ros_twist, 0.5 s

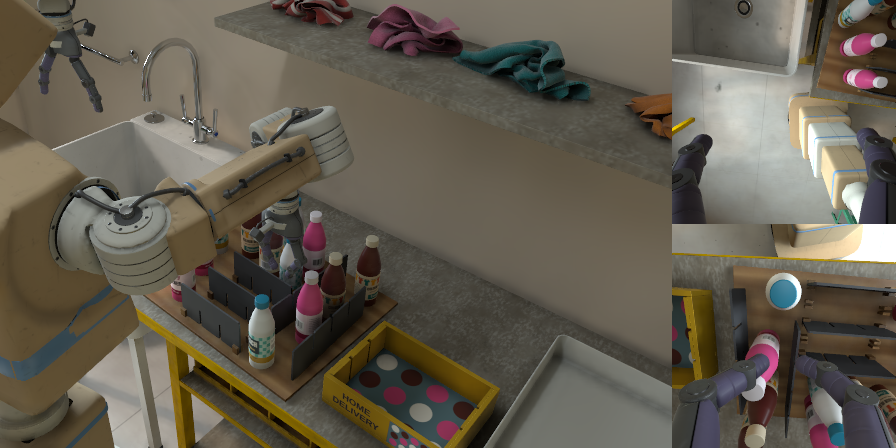R 440 -243 229, 0 0 -100, 18 98 0, 23, tips 0 -21 146, 0 18 147. L 454 280 454, 0 0 -100, 0 -100 0, 126, tips 0 75 146, 0 -74 147. Base. Camera -429 -733 1051, 75 33 -58, 44 -89 7

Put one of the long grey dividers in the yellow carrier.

right_twist: {linear: {x: 0.000, y: 0.000, z: 0.000}, angular: {x: 0.00, y: 0.00, z: 0.00}}
right_gripper: {position: 0.018}
right_thumb: {thumb_x: 0.000, thumb_y: -0.001, thumb_z: -0.001}
right_index: {index_x: 0.000, index_y: 0.000, index_z: -0.002}
left_twist: {linear: {x: -0.001, y: 0.001, z: -0.001}, angular: {x: 0.00, y: 0.00, z: 0.00}}
left_gripper: {position: 0.126}
left_thumb: {thumb_x: 0.000, thumb_y: 0.000, thumb_z: 0.000}
left_index: {index_x: 0.000, index_y: 0.000, index_z: 0.000}
cmd_vel: {linear: {x: 0.072, y: 0.017}, angular: {z: -0.029}}
